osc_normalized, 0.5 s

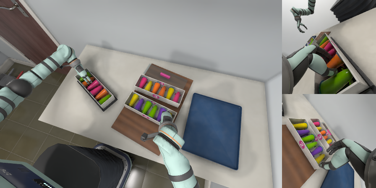R 466 -301 171, 0 0 -100, 98 20 -1, 38, tips 12 14 104, 18 65 105, 3 65 105. L 542 241 49, -8 -11 -99, 30 94 -13, 34, tips 12 -14 104, 18 -60 105, 3 -60 105. Base. Camera 317 -292 760, 36 22 -91, 43 -90 -5

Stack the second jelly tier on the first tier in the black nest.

[0.000, 0.000, 0.000, 0.000, 0.000, 0.000, 0.06, 0.000, 0.000, 0.000, 0.000, 0.000, 0.000, 0.000, 0.000, 0.000, 0.002, 0.002, 0.043, 0.000, 0.000, 0.000, 0.22, -0.001, 0.007, 0.000, 0.000, 0.000, 0.000, 0.000, 0.000, 0.008, 0.000, 0.000, 0.000]
